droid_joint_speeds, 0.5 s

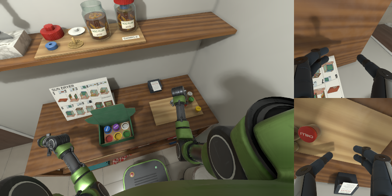R joints 15 6 94 -28 -71 -121, 539 -378 116, 12 6 -99, -37 93 1, 48, tips 0 -33 146, 12 32 147, -12 32 146. L joints 32 -8 101 -52 -44 -95, 462 542 139, 45 35 -82, -2 92 38, 66, tips 0 42 145, 12 -41 147, -12 -41 147. Torso joints 745. Base. Camera 102 -17 939, 54 -14 -83, -25 -97 0

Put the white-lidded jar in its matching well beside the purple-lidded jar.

[0.37, 0.55, -0.78, 0.08, 0.33, -0.12, 0.62, 0.000, 0.000, 0.000, 0.000, 0.000, 0.000, 0.000, 0.000, 0.000, 0.00, 0.00, 0.00, 0.00, 0.00, 0.00, 0.47, 0.000, 0.000, 0.000, 0.000, 0.000, 0.000, 0.000, 0.000, 0.000, 0.000, 0.000, 0.000, 0.000]
